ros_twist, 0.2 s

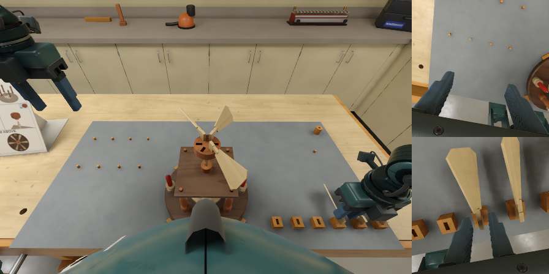R 269 -357 61, -3 0 -100, -1 -100 0, 22. L 425 328 290, 0 0 -100, -1 -100 0, 70. Base. Head 0 47. Camera 109 0 523, 68 0 -73, 0 -100 0

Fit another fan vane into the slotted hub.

right_twist: {linear: {x: 0.000, y: 0.003, z: -0.049}, angular: {x: 0.00, y: 0.02, z: 0.00}}
right_gripper: {position: 0.022}
left_twist: {linear: {x: 0.000, y: 0.000, z: 0.000}, angular: {x: 0.00, y: 0.00, z: 0.00}}
left_gripper: {position: 0.070}
cmd_vel: {linear: {x: 0.000, y: 0.000}, angular: {z: 0.00}}
head: {pan: 0.00, tilt: 0.00}
